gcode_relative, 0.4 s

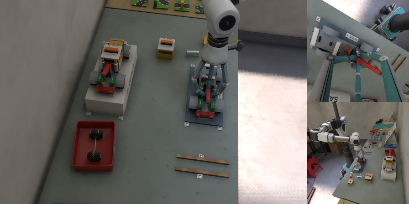R 485 -247 71, -4 10 -99, -21 97 11, 12, tips 0 -10 197, 13 5 199, -12 8 199. Camera 372 553 1016, 22 -58 -79, -92 -39 3

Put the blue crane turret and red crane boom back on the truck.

G91 G1 X-0.1 Y0.5 Z0.2 A0.0 B0.0 C0.0 S20.4
M100 (thumb) 0.0 -6.8 0.8
M100 (index) 7.1 4.5 1.0
M100 (middle) -6.8 3.9 1.0
